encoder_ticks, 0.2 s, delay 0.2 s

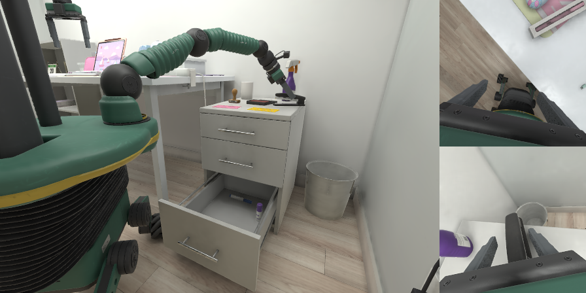R joints 48 59 -30 42 10 44 46, 390 -875 660, 7 -67 -74, -95 18 -26, 70. L joints -11 12 4 64 -1 104 15, 439 102 870, 0 0 -100, 0 -100 0, 110. Torso joints 224. Base. Camera -564 -406 747, 93 -11 -34, -12 -99 0
2591,2718,1703,2524,2161,2546,2575,70,1926,2181,2095,2776,2039,3235,2214,110,224,0,0,2048

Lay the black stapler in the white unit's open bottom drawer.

2585,2737,1702,2535,2160,2519,2586,70,1926,2180,2095,2778,2039,3234,2214,110,224,0,0,2048
